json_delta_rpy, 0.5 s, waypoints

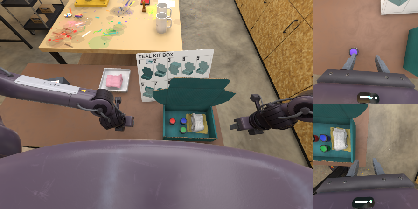R 307 -361 172, 14 0 -99, 16 -99 2, 42. L 325 173 102, 26 0 -97, -1 -100 0, 58. Base. Camera 117 3 741, 45 2 -89, 5 -100 0

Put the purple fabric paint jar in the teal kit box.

{"right": {"position": {"x": 0.0, "y": -0.2, "z": -0.2}}, "left": {"position": {"x": 4.8, "y": 54.7, "z": -25.1}, "rotation": {"roll": 0.0, "pitch": 0.0, "yaw": -0.1}}, "base": {"forward": 0.0, "left": -0.1, "turn_left": 0.0}}
